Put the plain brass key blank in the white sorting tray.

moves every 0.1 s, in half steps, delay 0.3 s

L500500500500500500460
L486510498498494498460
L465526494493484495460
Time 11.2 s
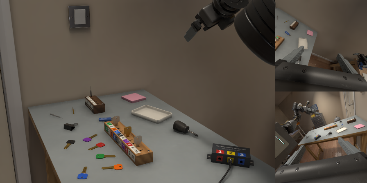C518 R637543554430519431434521572110e742544570 L549525476482553583582462543110e552508361

L447542492489474493460
L436554490485468492460
L436558490483466492460
L440560487483464494470
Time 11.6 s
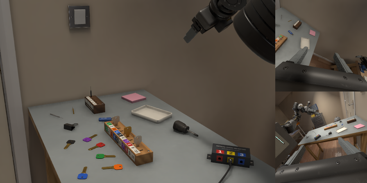C518 R637543554430519431434520572110e742544570 L545529475478556580578461549080e551507361

L444560487483464496500e483470538
L448560486485462496500e494442537
L454556487486464498500e497428545
L458556487484464498500
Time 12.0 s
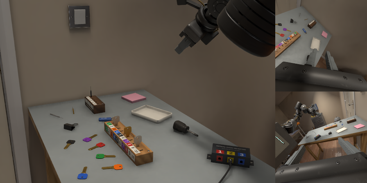C518 R637544554430519431434521572110e742544570 L531542472462567564560465572028e546504369

L460556487484464498500
L460558487486462498500
L462554487486462500500
L466552484486464500500
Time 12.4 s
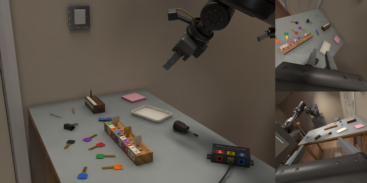C518 R637543554430519431434520572110e742544570 L523552470451573548542472586028e545494376

L468550484486464500500
L470550486486462500500
L470548486486462500500
L470546486488464499500
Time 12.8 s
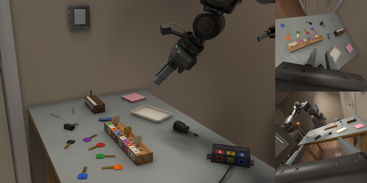C518 R637543554430519431434520572110e742544570 L515564467441577523514481597028e543480399

L472544485488464501500
L474542483488464501500
L474540483488462501500
L474538485488462501500
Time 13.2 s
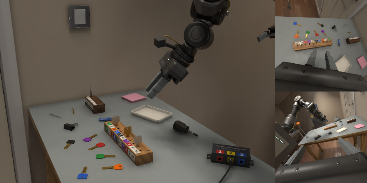C518 R637544554430519431434521572110e742544570 L509574464438578501489490599028e542477421

L476534489490466501500
L480530488490470501500
L487520490494478503500
hold
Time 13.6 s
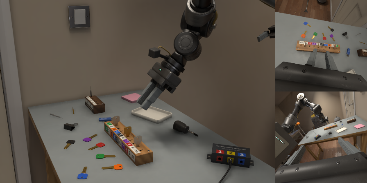C518 R637544554430519431434521572110e742544570 L504581461440577479464498593028e542481438

L500500498500498500500
hold
hold
L489520495
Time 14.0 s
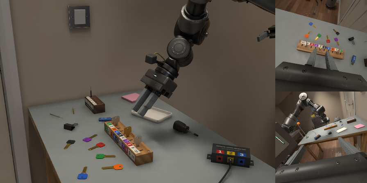C518 R637544554430519431434521572110e742544570 L502584460442576471455500589028e542484443

L479538491500502500500
R500500500 L472548485
L470546486
L476540487
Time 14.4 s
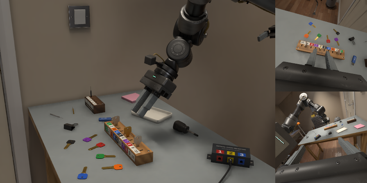C518 R637543554430519431434520572110e742544570 L500587459442576471456500590028e541486443

L481532490
L487524494
L491516495
L496510497
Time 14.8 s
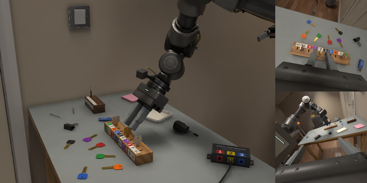C518 R637543554430519431434521572110e742544570 L495596456442576471456500590028e538492443

hold
L500500500
L502498500500500500472
hold
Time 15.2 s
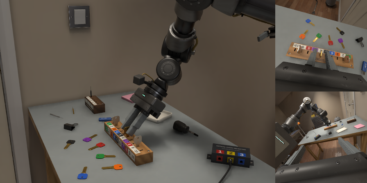C518 R637543554430519431434521572110e742544570 L494598456441576471456500590028e537494443

hold
L500500500
hold
hold
hold
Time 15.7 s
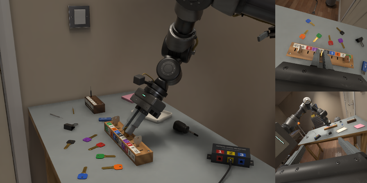C518 R637543554430519431434521572110e742544570 L494598456442576471456500590002e537494443

hold
L500486500
L500470500
L500450500
L502438504502502500500
L509428523512504501500
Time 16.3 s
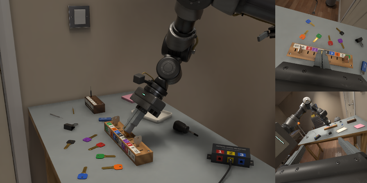C518 R637544554430519431434521572110e742544570 L494595456442576471456500590001e538492442

L518430546524506499500
L530446579532510498500
L539466604534510498500
L543488618532510500500
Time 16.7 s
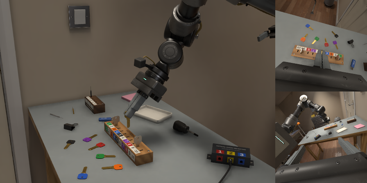C518 R637543554430519431434521572110e742544570 L495582460441578479458493591001e540483434

L545504623530510500500
L545518619530508498500
L544526615530508498500
L542540610532510498500
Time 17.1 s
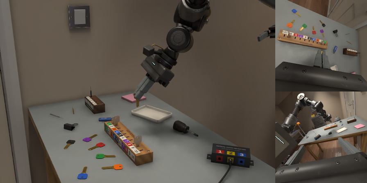C518 R637543554430519431434521572110e742544570 L504579482441580501465473589001e542481438

L539552602534512498500
L529556575532510498500
L518550546528508499500
L508532519518506500500
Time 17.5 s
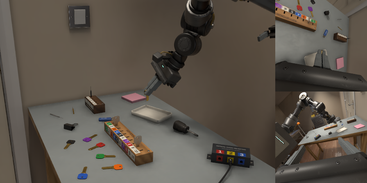C518 R637543554430519431434520572110e742544570 L512586505442579522470454584001e542486448

hold
hold
hold
hold
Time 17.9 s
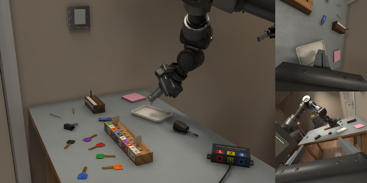C518 R637543554430519431434521572110e742544570 L514593511443575534473444578001e540493448

L501512506502500500500
L501524512
L503530512
L503530510
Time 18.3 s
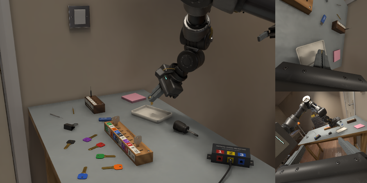C518 R637543554430519431434521572110e742544570 L514593511443575534473444578001e539493448

L503524506
L500520502
L500514500
L500510500500500500529
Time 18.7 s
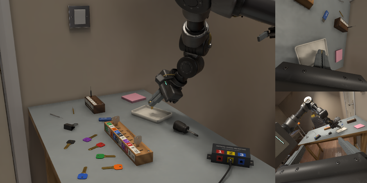C518 R637544554430519431434521572110e742544570 L515599513443575535473443578001e539497452

hold
hold
hold
hold
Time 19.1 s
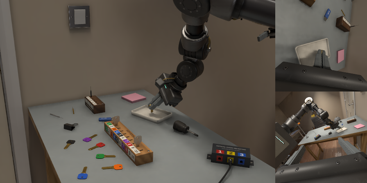C518 R637543554430519431434521572110e742544570 L515601513443575535473443578001e539499453

hold
hold
hold
L507500489
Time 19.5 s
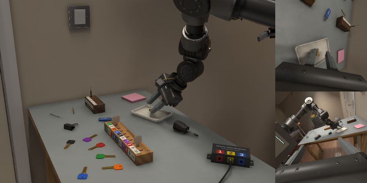C518 R637543554430519431434521572110e742544570 L515601513443575535473443578030e539499453

L511496478
L516488470
L516476470
L517454472
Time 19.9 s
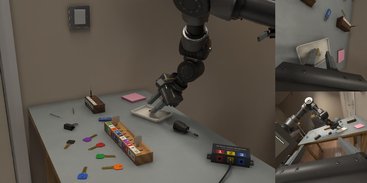C518 R637544554430519431434521572110e742544570 L516601512444575535473443578030e539498452

L513432476
L510418483
L505414489
L501424496
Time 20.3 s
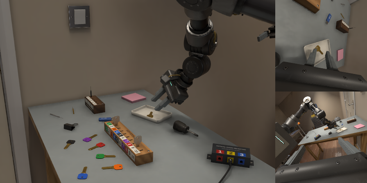C518 R637543554430519431434521572110e742544570 L519595507443575535473443578030e539495448

L500442498
L500468500
hold
hold
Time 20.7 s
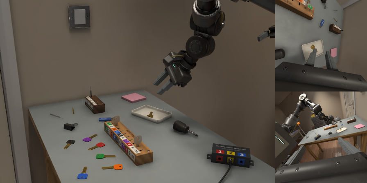C518 R637543554430519431434520572110e742544570 L520578505444575535473443578030e542482439

hold
hold
hold
hold
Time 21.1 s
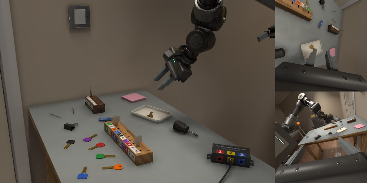C518 R637543554430519431434521572110e742544570 L520577505443575535473443578030e542481439

hold
hold
hold
hold
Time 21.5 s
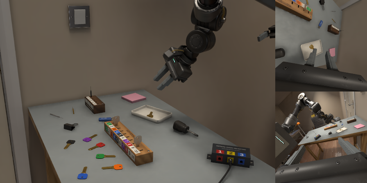C518 R637543554430519431434521572110e742544570 L520576505443575535473443578030e542481439

hold
hold
hold
hold
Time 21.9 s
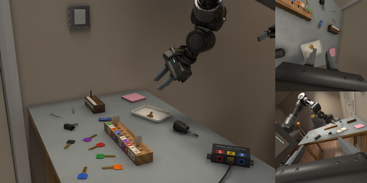C518 R637543554430519431434521572110e742544570 L520577505443575535473443578030e542481439

done
